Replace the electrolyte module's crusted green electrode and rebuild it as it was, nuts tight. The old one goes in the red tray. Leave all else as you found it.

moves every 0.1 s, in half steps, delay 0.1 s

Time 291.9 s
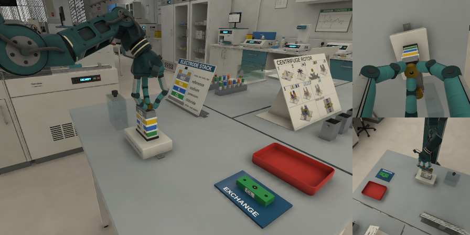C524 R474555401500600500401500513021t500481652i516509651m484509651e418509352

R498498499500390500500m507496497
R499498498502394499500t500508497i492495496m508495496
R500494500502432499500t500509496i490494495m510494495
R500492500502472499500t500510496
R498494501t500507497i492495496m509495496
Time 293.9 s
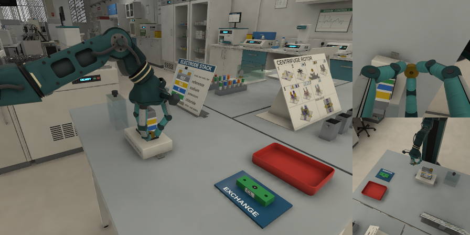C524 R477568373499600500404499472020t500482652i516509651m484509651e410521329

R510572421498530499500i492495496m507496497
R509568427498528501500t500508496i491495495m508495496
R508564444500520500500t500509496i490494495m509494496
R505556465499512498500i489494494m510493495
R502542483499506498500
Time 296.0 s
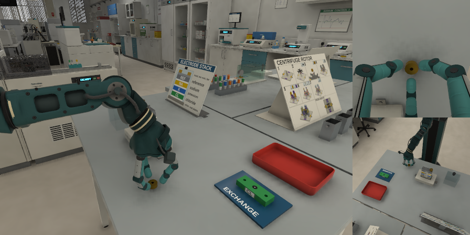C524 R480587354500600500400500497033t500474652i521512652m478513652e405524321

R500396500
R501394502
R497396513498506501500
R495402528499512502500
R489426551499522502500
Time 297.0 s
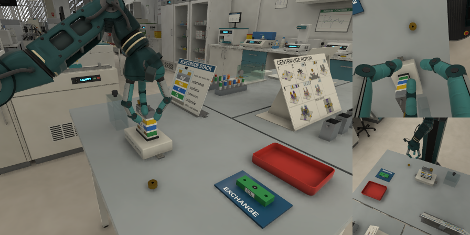C524 R476550372500600500403500525036t500473653i523513653m477513653e414518335

R482498579501538502500
R483500581500538500500
R483500581500538500500
R480500580500538500500
R480500580500538500500
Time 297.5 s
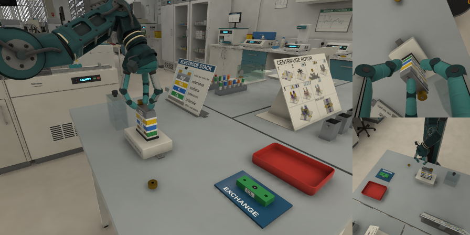C524 R471550393500600500418500557036t500473653i523513653m477513653e418509352

R482498577501538502500
R484498571501534502500
R486500557500528500500
R490502540500520500500
R494502522502514499500
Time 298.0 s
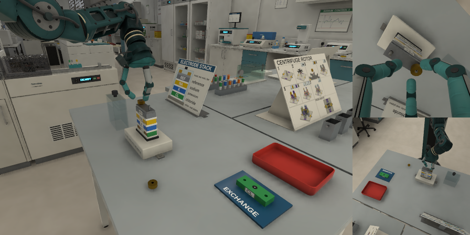C524 R466550412500600499439500580036t500473653i523513653m477513653e422493369

R498508509502514499500
R501514502500518500500
R502516499500518500500
R502516499500516500500
R500520500501510502500
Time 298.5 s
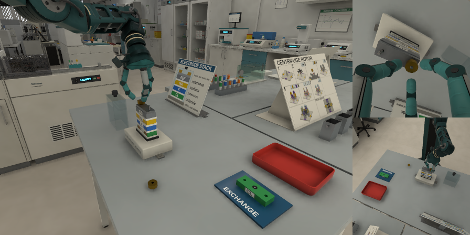C524 R465552415500600500452500588036t500473653i523513653m477513653e424485374

R500518500
R498512499
hold
hold
hold
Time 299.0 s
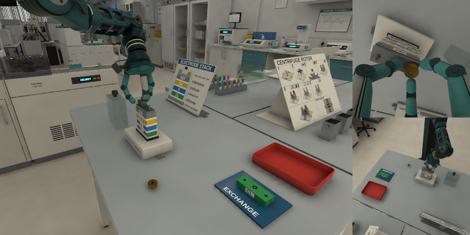C524 R465556415499600500456500590036t500473653i523513653m477513653e425482375

R501500502t500506500i495497500m505497500
R501500502499498498500i491495500m509495500
R501500502t500506500i495497500m505497500
R500502500500498500500t500506500i495497500m505497500
R502498499500498500500t500504498i495497497m505497497
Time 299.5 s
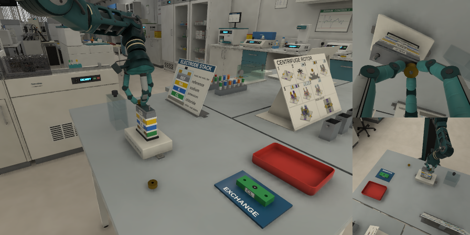C524 R465556415500600500455500589023t500480653i517510653m483510653e425482376

R500500500500492500500t500509495i488493493m512493493
R501500502502464499500t500513493i483490490m516491490
R501500502502434499500t500514493i482490490m517490490
R500498500502412499500t500515493i481489489m518490490
R500498500500402500500t500517491i478487486m520489487
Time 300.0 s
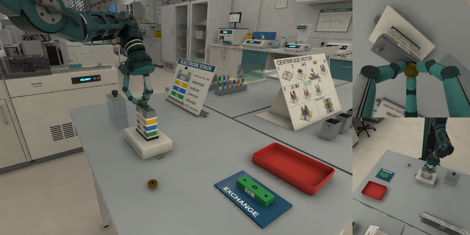C524 R465556415500600500429500570019t500481652i516509652m485508651e421491371

R500498500499398498500t500514493i482490489m516491490
R500498500502398499500
R500498500502398499500t500513494
R500498500502396499500
R500498500502396499500
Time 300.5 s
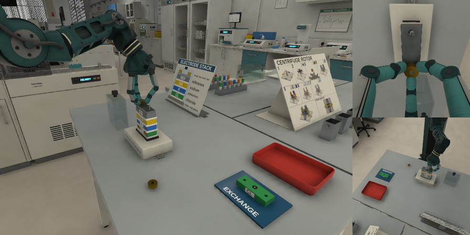C524 R465556415499600500401499486019t500482652i516509652m485509651e415507358

R500498500502398499500
R500498500501424498500
R500498500501462498500
Rt500514493i481489489m518490490
Rt500516492i478487487m521489488
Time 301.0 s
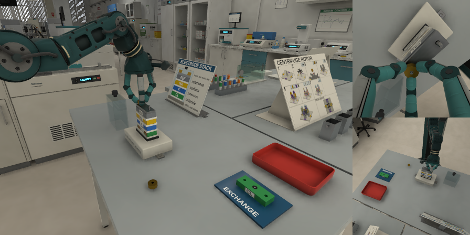C524 R465556415501600500428501430019t500482652i516509652m485509651e415512350

Rt500518491i477487485m522488486
R500498500501502502500t500509496i488493494m511494494
Rt500499500i500500501m499500500
R500498500500504500500i501500500
R500498500500506500500t500498500i501501500m499501500
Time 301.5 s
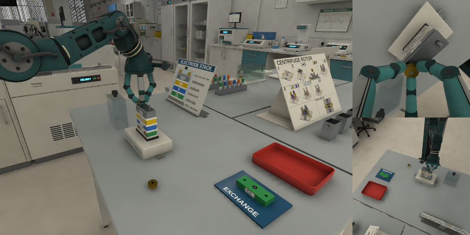C524 R465556415500600501428500431022t500481652i517510653m484509652e415512350

R500500500500518500500t500498500i501501499m499501500
R500500500498536501500t500497499i502501499m498501499
R481500497498534501500t500495500i505503500m494503500
R448498493500518500500
R440500491t500497501
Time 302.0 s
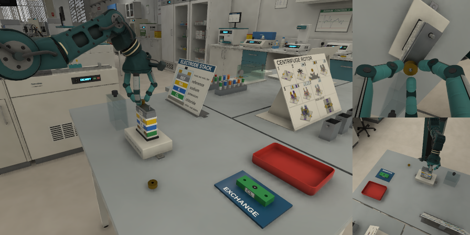C524 R463555415500600501415500448033t500474652i521512652m480512652e414511351

R452500492
R470502489t500508498
R485502483t500510497
R501500479
R515500479t500501500
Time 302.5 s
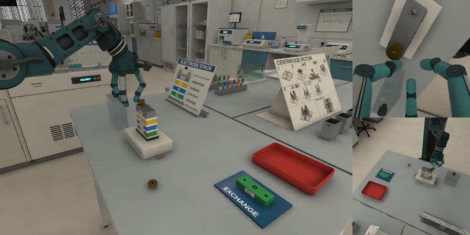C524 R454555413500600501414501448036t500475652i523513653m477513652e408515348

R524502481t500498501
R530502481
R535500484t500492502
R536502488t500489504
R532502502t500486505
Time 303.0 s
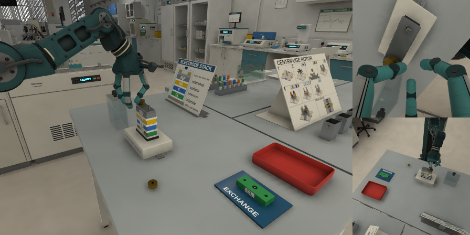C524 R459555408500600500415500448030t500483649i523513653m477513652e410515346

R523500515t500484505
R505500526t500485504
R490502532t500489502
R475500530t500495501
R467500523t500501500
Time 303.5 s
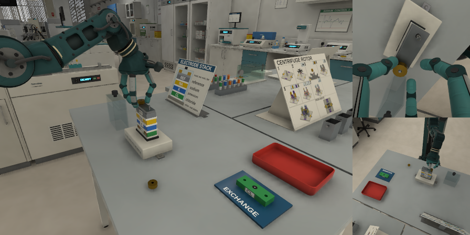C524 R462555412500600500414500449043t500463654i523513653m477513652e412514348

R465500516t500505499
R469500506t500509498
R476500494t500511498
R488500485t500512498
R498502478t500511498
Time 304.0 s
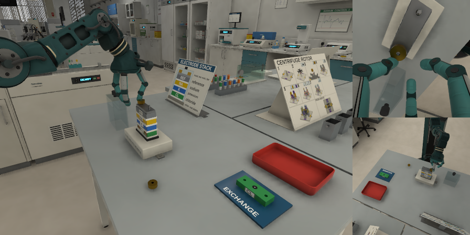C524 R455555414500600501414501448040t500467654i523513653m477513652e409514349

R512500474t500508498
R522500475
R531502477
R533502485t500496501
R533502493t500493502
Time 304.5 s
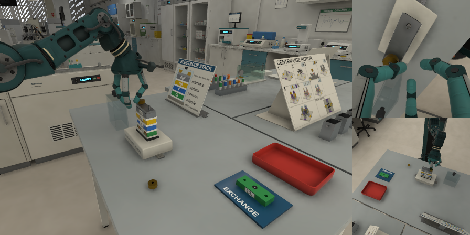C524 R458555409500600501415500448030t500482649i523513653m477513652e409516346

R526502505t500490503
R517500516t500488504
R502500524t500488504
R489500530t500489504
R474502534t500492503
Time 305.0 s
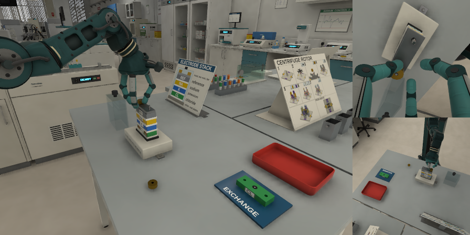C524 R463555409500600500414500449037t500473652i523513653m477513652e412514347

R463502533
R461502523t500504499
R465502507t500509498
R475500492t500511497
R489498482t500509497
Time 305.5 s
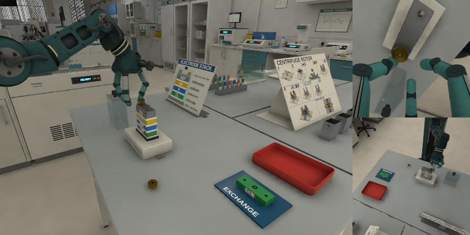C524 R455555415500600500414500448040t500468654i523513653m477513652e409514350

R503500481t500506498
R513500480
R521502480t500501500
R530502480t500498501
R535502484t500494502
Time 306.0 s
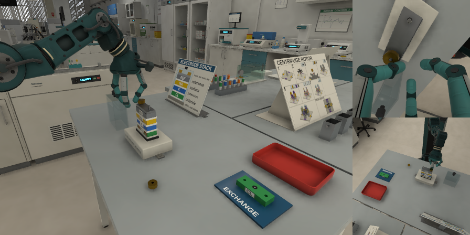C524 R457555410500600501415500448031t500481650i523513653m477513652e409516346

R535502491t500491503
R528502505t500488504
R517500518t500487504
R503500526t500488504
R487500530t500491503
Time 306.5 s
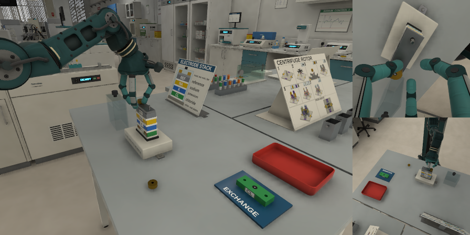C524 R463555409500600500414500449037t500473652i523513653m477513652e412514347

R482500526
R485500514t500501500
Rt500506499
Rt500508498
Rt500510498
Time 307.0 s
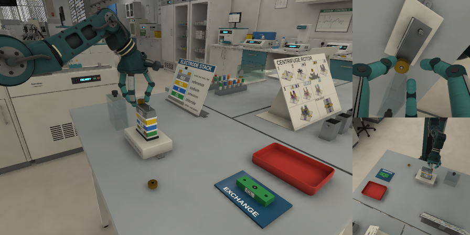C524 R461555413500600501414501449043t500463655i523513653m477513652e411513349

Rt500512497
R486500504t500513497
R473500509t500514496
R465500509t500515495
R462500504t500517495
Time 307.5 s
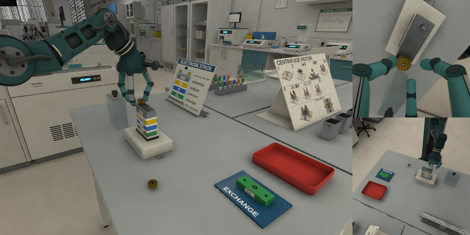C524 R460555414500600501414501448042t500465655i523513653m477513652e411513349

R469500492t500518494
R485498481t500512496
R501500479t500498501
R513502480t500492503
R522502482t500491503
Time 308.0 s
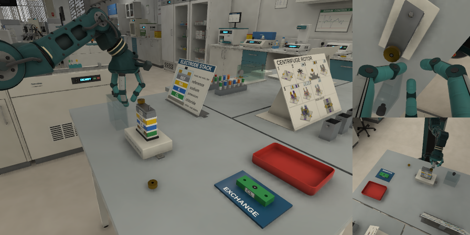C524 R455555411500600501414501448032t500481650i523513653m477513652e408515348

R526500483t500494502
R531500485t500491503
R535502493t500489504
R531502506t500487504
R519500518t500486504
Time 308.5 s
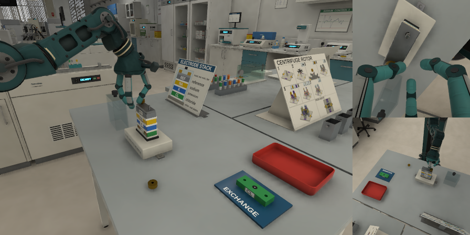C524 R461555407500600500414500448032t500480650i523513653m477513652e410515346

R503502526t500488503
R487500530t500493502
R475500530t500497501
R467500523t500501500
R465500516t500506499
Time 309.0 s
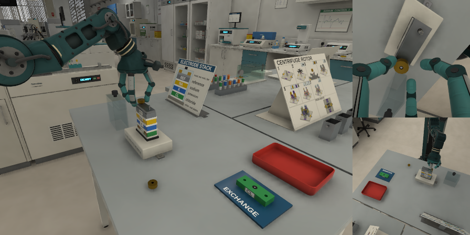C524 R461555413500600501414500449044t500462655i523513653m477513652e411513349

R469500506t500510498
R474500497t500512498
R486500485t500512497
R498500478t500510498
R512500476t500506498
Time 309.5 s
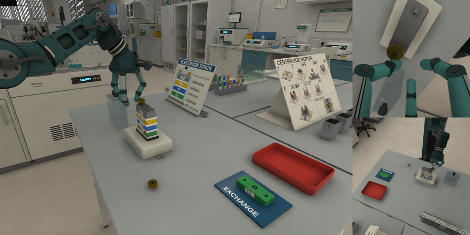C524 R455555413500600501414500448036t500474652i523513653m477513652e408515348

R523500477
R530502481t500499500
R532502487t500495502
R531502494t500492503
R524500506t500489504
